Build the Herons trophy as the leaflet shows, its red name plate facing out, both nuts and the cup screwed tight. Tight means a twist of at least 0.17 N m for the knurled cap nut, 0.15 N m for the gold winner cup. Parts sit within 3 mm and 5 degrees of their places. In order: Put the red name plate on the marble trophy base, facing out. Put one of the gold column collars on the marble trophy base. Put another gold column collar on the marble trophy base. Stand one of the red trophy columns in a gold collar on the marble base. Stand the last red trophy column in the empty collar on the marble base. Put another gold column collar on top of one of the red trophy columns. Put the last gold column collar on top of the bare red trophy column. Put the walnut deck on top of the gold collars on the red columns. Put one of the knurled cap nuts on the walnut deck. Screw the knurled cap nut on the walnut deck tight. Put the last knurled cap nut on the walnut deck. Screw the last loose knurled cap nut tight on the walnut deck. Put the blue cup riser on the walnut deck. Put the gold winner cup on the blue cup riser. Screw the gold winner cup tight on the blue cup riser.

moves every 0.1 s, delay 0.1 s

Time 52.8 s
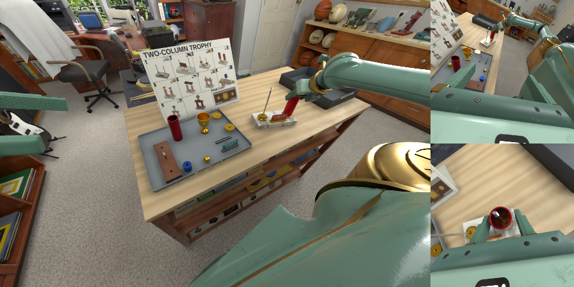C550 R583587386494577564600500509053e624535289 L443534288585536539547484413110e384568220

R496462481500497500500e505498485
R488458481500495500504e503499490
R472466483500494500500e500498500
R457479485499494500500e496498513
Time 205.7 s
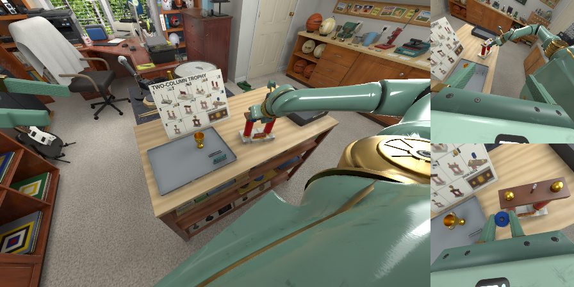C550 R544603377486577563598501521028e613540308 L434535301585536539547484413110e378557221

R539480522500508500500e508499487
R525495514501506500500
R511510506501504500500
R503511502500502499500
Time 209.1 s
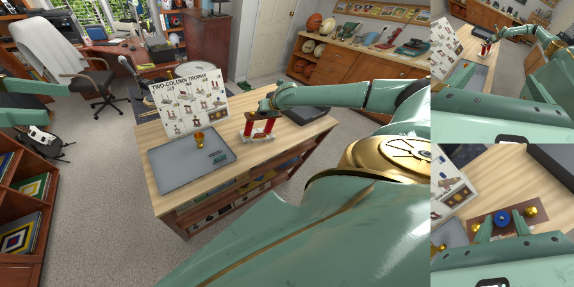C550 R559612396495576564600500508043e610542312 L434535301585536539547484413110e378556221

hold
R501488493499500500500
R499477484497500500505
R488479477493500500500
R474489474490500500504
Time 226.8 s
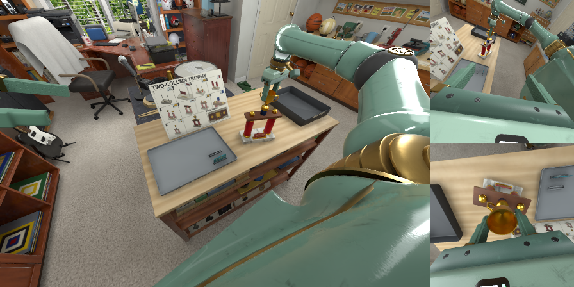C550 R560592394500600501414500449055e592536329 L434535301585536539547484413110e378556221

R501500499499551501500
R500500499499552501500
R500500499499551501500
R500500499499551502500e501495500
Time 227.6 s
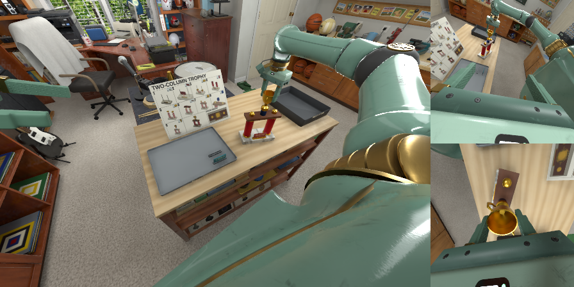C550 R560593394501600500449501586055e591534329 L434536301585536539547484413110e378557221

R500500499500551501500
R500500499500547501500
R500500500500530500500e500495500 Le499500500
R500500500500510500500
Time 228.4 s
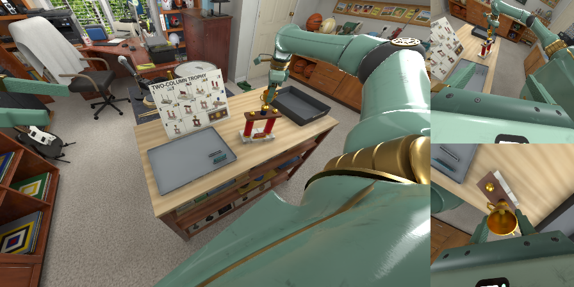C550 R560592394500600500522500598055e591532329 L434535301585536539547484413110e377556221

R500500500500499500535
R500499500
hold
hold
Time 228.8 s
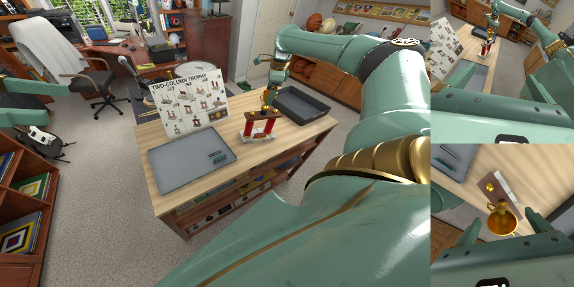C550 R560592394500600500521500598097e591532329 L434535301585536539547484413110e377556220

hold
hold
R500500500500497500500
R500500499501479500500
R500499499501459500500
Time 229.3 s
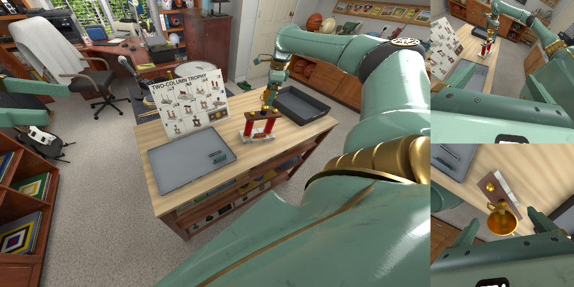C550 R560592394500600500519500598104e591532329 L434535301585536539547484413110e377556220

R501499500501451500500
R501499500501449500500
R500499499501449500500
R500500499501449500500
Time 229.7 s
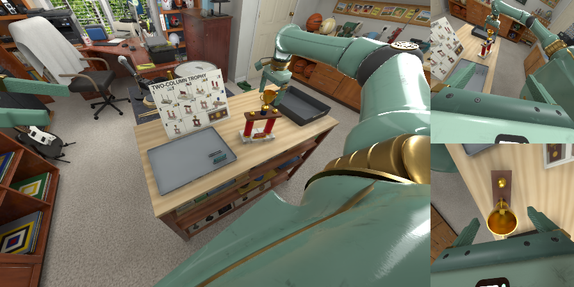C550 R560592394500600500452499588104e592534328 L434535301585536539547484413110e377556220

R500500500501449499500
R500499500501448499500
R500499500500449500500e499499501
R500500499500449500500
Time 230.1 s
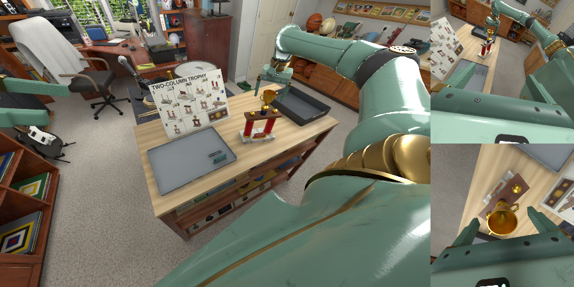C550 R560592394500600501404500528104e592535328 L434535301585536539547484413110e377556220

R500499499501449500500
R501499499501449499500
R500499500501449499500
R500500500501449500500
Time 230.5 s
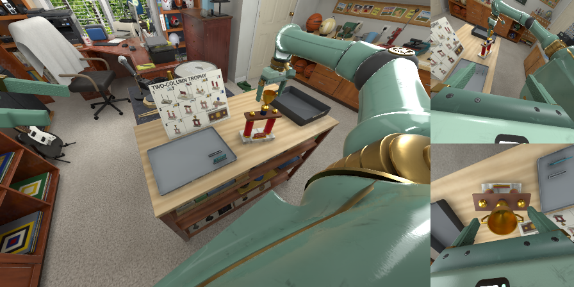C550 R560592394500600500413500451104e592536328 L434535301585536539547484413110e377556220

R500500500501449500500
R500499499501449500500
R500499499501449500500e500500501
R501499500501449500500
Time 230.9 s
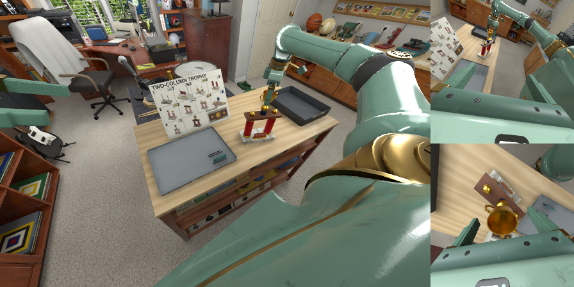C550 R560592394499600500472500404104e592538328 L434535301585536539547484413110e377556220

R500499500501450499500
R500500500501450499500
R500500499501449500500
R501499499501452500500
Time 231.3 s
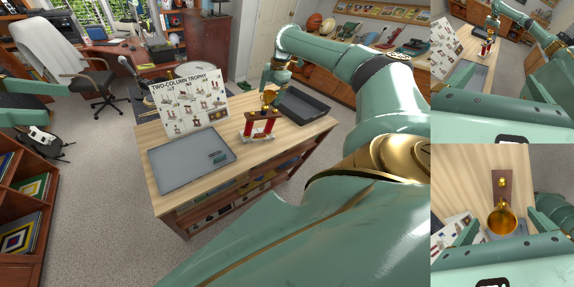C550 R560592394500600500548500412104e592538329 L434535301585536539547484413110e377556220

R501499500501470500500
R500500500500490500500
hold
R500499499500501500460
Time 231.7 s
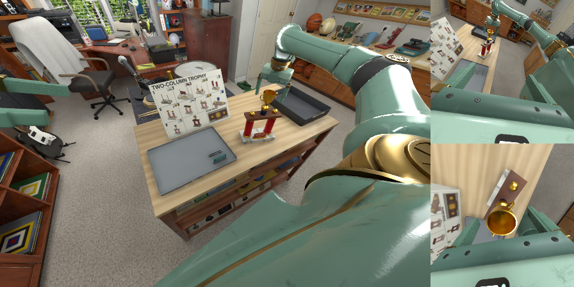C550 R560592394500600500582500443104e592539329 L434535301585536539547484413110e377556221

R500499499500501500460
R500499500500500500460
R500500500
hold
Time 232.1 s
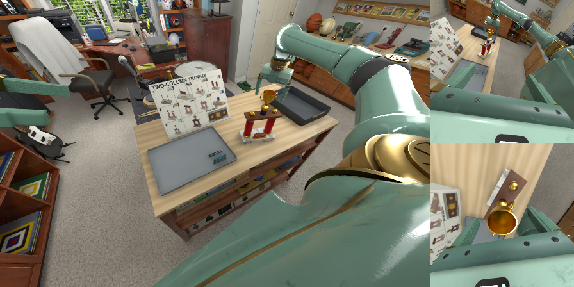C550 R560592394500600500582500443104e592539329 L434535301585536539547484413110e377556221

hold
R500499499500500500460
R500499499500500500460
R501499500500500500460
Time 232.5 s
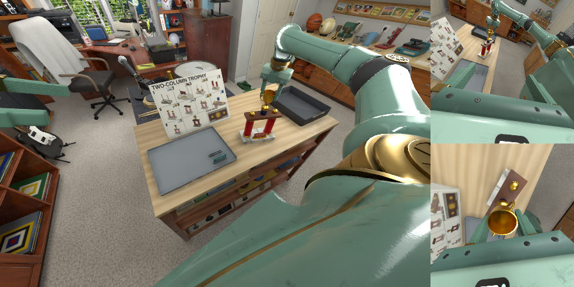C550 R560592394500600500582500443054e592539329 L434535301585536539547484413110e377556220

R501499499500500500490
R501499499500500500490
R501499500500500500490
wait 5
R501499499500522500500
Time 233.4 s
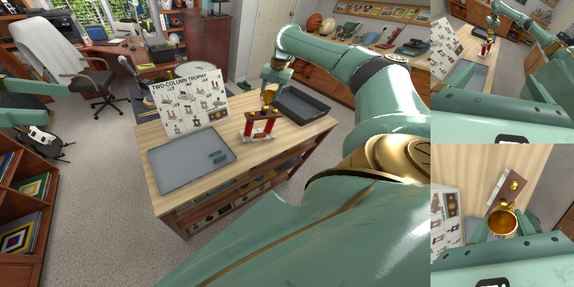C550 R560592394500600500582500443054e592539329 L434535301585536539547484413110e378556220

R501499499500544500500e502494499
R501499499499551500500
R501499499499551500500
R501499499499551500500
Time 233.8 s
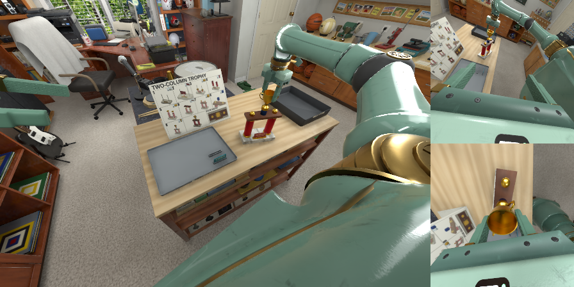C550 R560592394500600500543500410054e592537328 L434535301585536539547484413110e378556220

R500500499499551500500
R500500499499551500500
R500500499499552501500
R500500499499551501500
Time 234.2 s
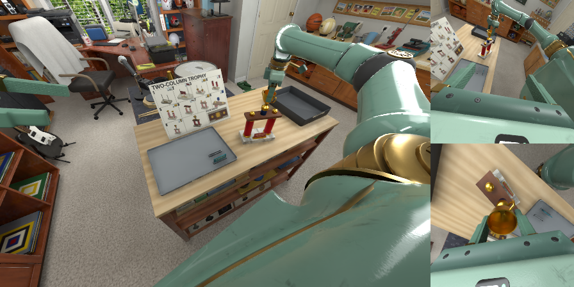C550 R560592394500600501466501406054e592537328 L434535301585536539547484413110e377556220

R501500499498551501500e499495501
R500500499498551501500
R500500499498551501500
R500500499498552502500
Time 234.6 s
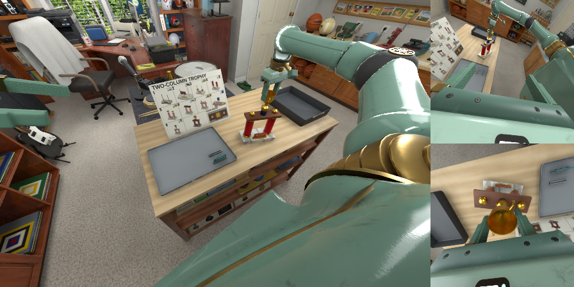C550 R560592394501600501410501457054e592536329 L434535301585536539547484413110e378556221

R500500499499551502500
R500500499499551502500
R500500500499551502500
R500500500500552502500e501495499 Le500500501
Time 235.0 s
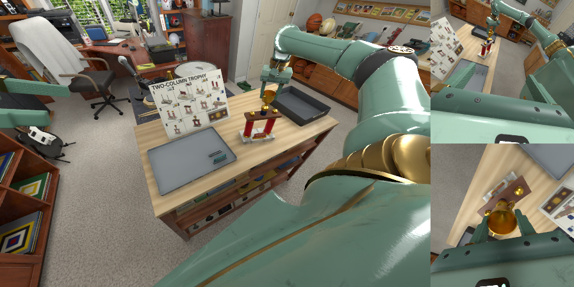C550 R560592394501600500406501534054e592535329 L434535301585536539547484413110e378556220

R500500500500551502500
R500500500500551502500
R500500500501551501500
R500500500501551501500
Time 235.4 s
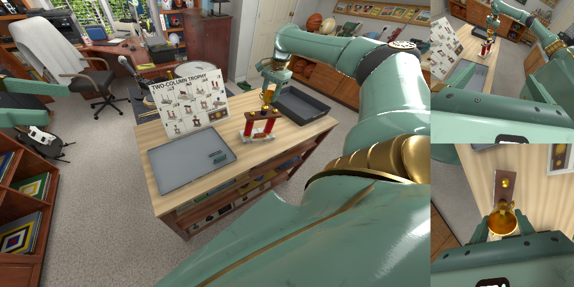C550 R560592394500600499458501591054e591533329 L434535301585536539547484413110e378556220

R500500500500547501500
R500500500500529500500
R501500499501510500500
hold
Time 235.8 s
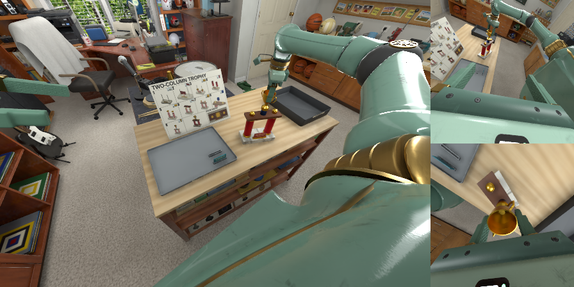C550 R560592394500600500521500598054e591533329 L434535301585536539547484413110e377556221

hold
R500500500500500500540
R500500500500500500540
R500499500501499500539
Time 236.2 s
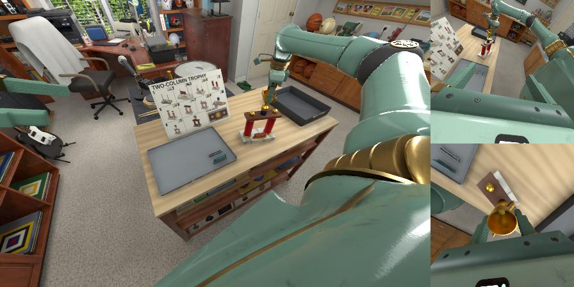C550 R560592394500600499523501597065e591533329 L434535301585536539547484413110e378556220

hold
hold
hold
R501500499500497500500
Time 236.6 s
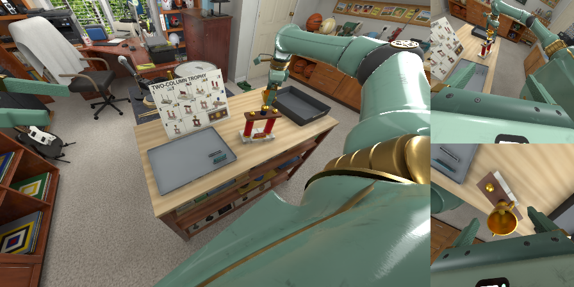C550 R560592394500600500522500598104e592533329 L434535301585536539547484413110e377556221

R501500499500479500500
R500499499501459500500e499500500
R500499500501451500500
R500499500501449500500
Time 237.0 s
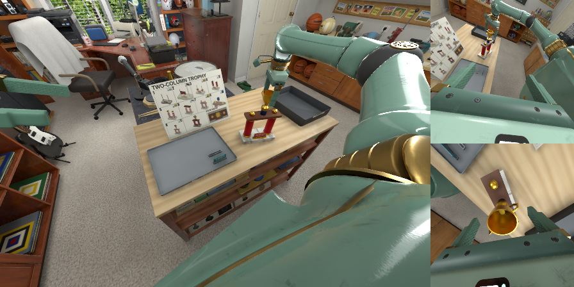C550 R560592394499600500490500600104e592533328 L434535301585536539547484413110e377556220

R500500499501449499500
R500500499501448500500
R500499500501449500500
R500499500501449499500
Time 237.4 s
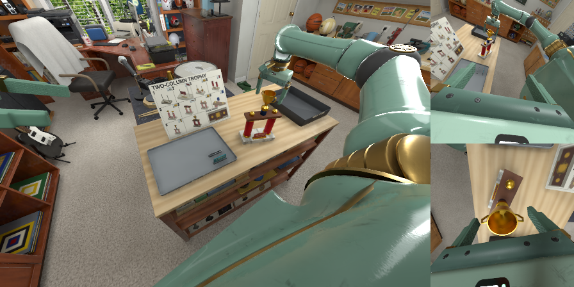C550 R560592394499600500422499563104e592535328 L434535301585536539547484413110e378556220

R500499500501449499500e500499501
R500500499500449500500
R500499499500449500500
R500499500501449500500
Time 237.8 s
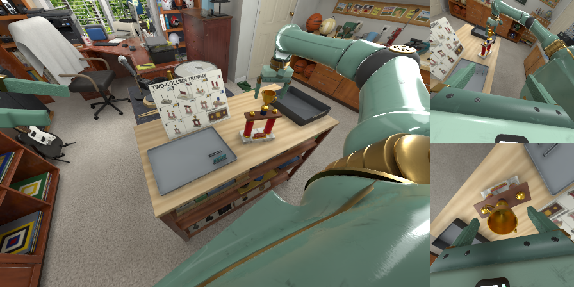C550 R560592394500600500401500489104e592535328 L434535301585536539547484413110e378556220

R501500500501449500500
R501500499501450500500
R500499500501449500500
R500499500501449499500
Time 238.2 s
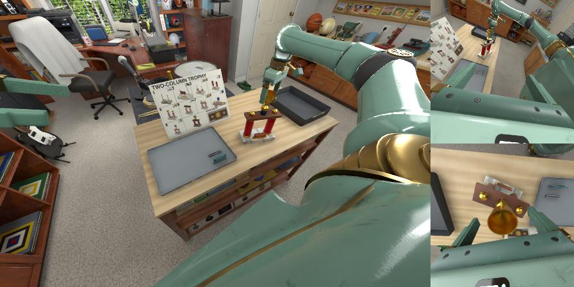C550 R560592394499600500438499422104e592537328 L434535301585536539547484413110e377556220

R500500499501449499500
R500500499501449500500e501498500
R500499500501449500500
R500499500501449500500
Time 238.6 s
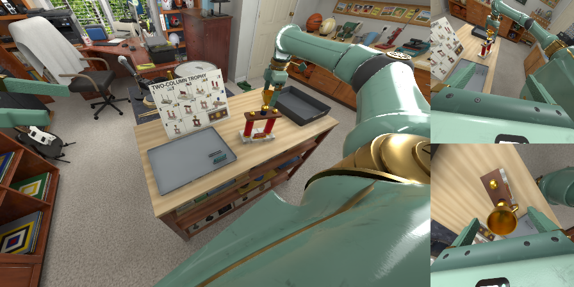C550 R560592394500600500511500401104e592537328 L434535301585536539547484413110e377556220

R500500499501449500500
R500499500501449500500
R501499500501450500500
R501500499501449499500
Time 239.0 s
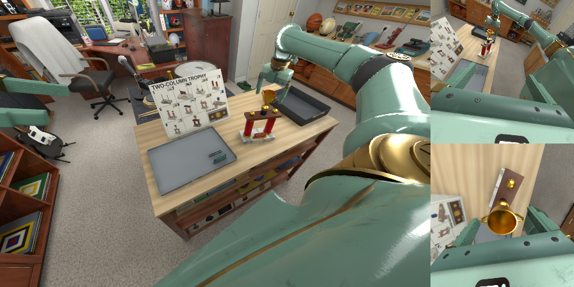C550 R560592394499600500578500438104e592538329 L434535301585536539547484413110e377556220

R500500499501449499500
R500499500501449500500
R500499500501449500500
R500500499501450500500e500500501
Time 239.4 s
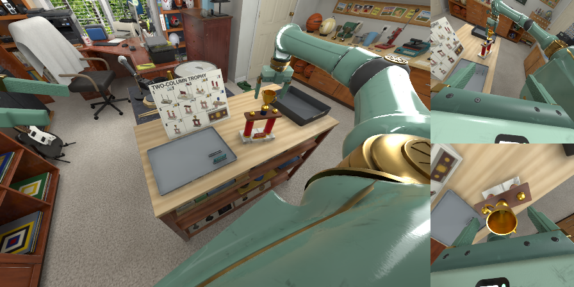C550 R560592394500600500599500512104e592540329 L434535301585536539547484413110e378556220

R500500499500449500500
R500499500501453500500
R500499500501471500500
R501499499500490500500
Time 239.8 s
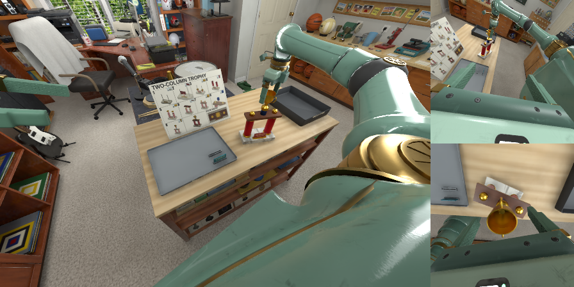C550 R560592394500600500564500577104e592540329 L434535301585536539547484413110e378556220

hold
R500500500500501500460
R500500500500501500460
R500499500500500500460
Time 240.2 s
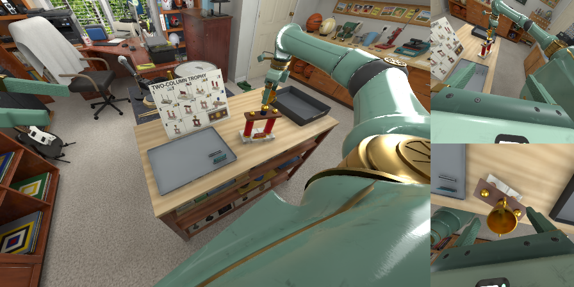C550 R560592394500600500557500582084e592541329 L434535301585536539547484413110e377556220

R500499499500500500460
R500499500500500500490
R500499500500500500490
R500499500500500500490
hold
